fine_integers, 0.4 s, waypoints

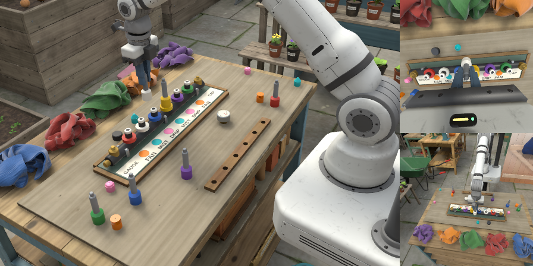R 693 40 162, 0 0 -100, 12 -99 0, 15. Base. Camera -104 746 752, 51 -61 -61, -78 -62 -4
69253,3952,16178,31350,1850,57,1458,0,0,0

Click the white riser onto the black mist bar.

64219,11230,17705,31371,1861,11,0,-1,0,-3
